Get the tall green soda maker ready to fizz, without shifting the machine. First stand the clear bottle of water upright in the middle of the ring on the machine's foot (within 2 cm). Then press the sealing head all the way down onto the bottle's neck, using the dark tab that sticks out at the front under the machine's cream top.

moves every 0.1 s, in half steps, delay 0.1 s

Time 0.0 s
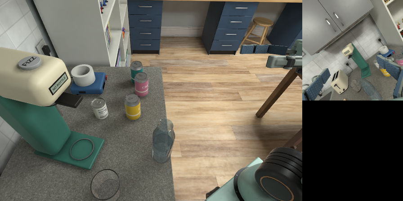C548 R567560343400507507509536593138e627539253

hold
R496510499501498498500
R490524499504494495500
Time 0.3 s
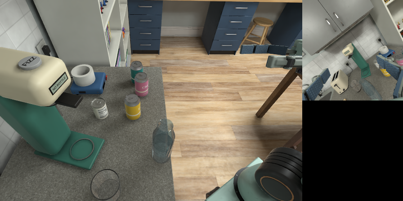C548 R567560343400507506509536593138e627539253

R482546498508488488500
R473568497512482483500
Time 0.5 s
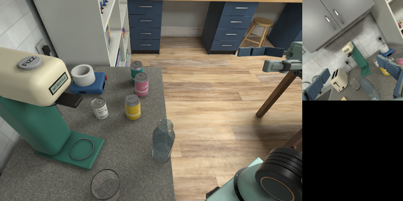C548 R565565343401511502506533594138e627538257

R468584495515480480500
R464590494516478478500e498482554
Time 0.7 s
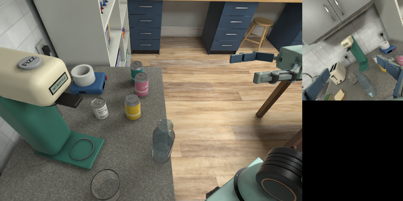C548 R562572343401516497502529596138e627536259

R464594494517476476500
R465594496517478476500
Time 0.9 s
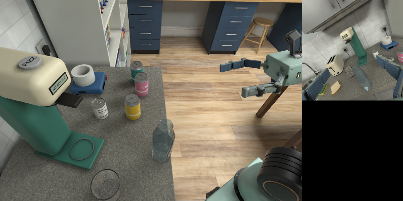C548 R558582342404524490495523597138e627534266

R463596496517478474500
R464596494519476475500e464478562
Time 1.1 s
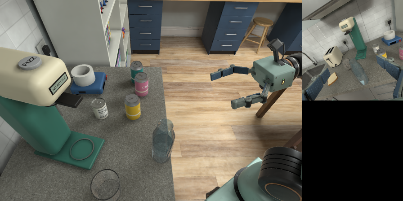C548 R554592342407533483489517598138e625532273

R465594496519478477500e456478561
R467594497517478476500e440478562
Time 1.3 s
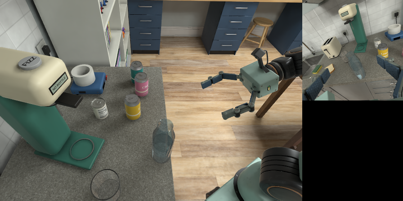C548 R550603341412542478481511597138e621529280

R466594495517478476500
R465594496517478476500
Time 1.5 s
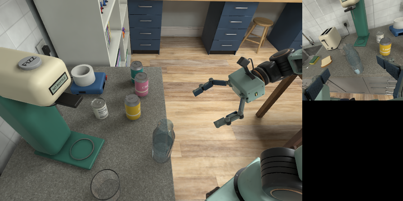C548 R547613341418551473473507596138e614527287

R471586498517480476500
R475570500515484482500e343500532
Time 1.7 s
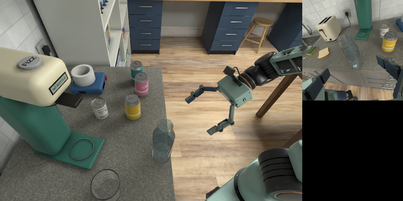C548 R543623340425559470465504594138e601524294

R479562499512486485500
R485552501509488486500
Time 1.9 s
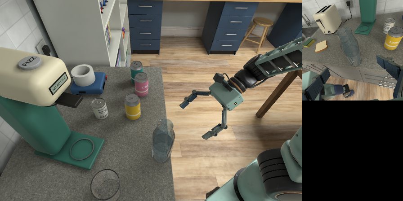C548 R540632340432566468459501591138e577525299

R487540500508490490500
R492524499
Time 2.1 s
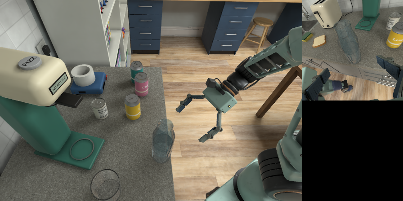C548 R538635340436569467455501590138e574526300

hold
R500502500501500498500
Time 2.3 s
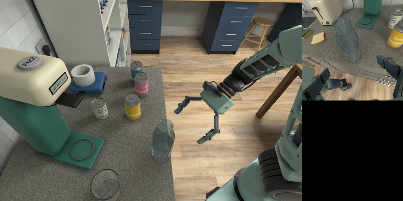C548 R537637340437570468455500589138e570526301

hold
hold
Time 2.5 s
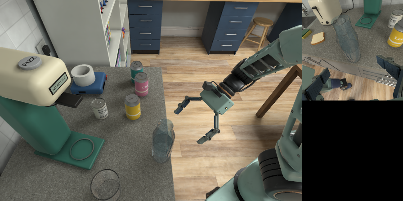C548 R538637340437571468454500589138e570526301

R491506497
R479514488
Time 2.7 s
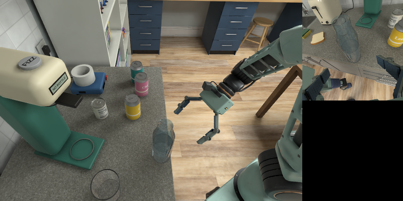C548 R537638340437571468455500589138e570526300

R462526481
R450536474
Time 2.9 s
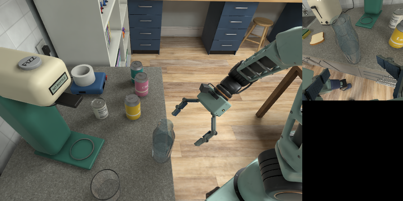C548 R534640338437571468454500589138e569527300

R440542471e451514500
R435544467500500500468e444518497
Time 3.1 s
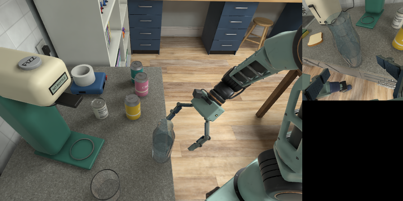C548 R528644335437571467454501589138e565528301

R445540470
R457532477
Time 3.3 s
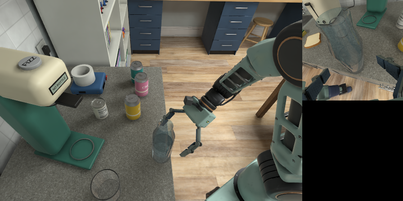C548 R521649332438571467454501589136e559530300

R471522486
R478514490
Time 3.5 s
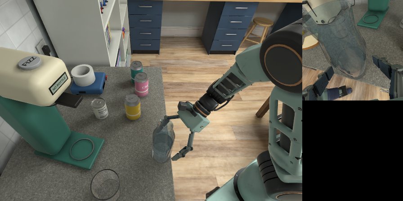C548 R517652329438571467454501589114e555531300

R487506494
hold
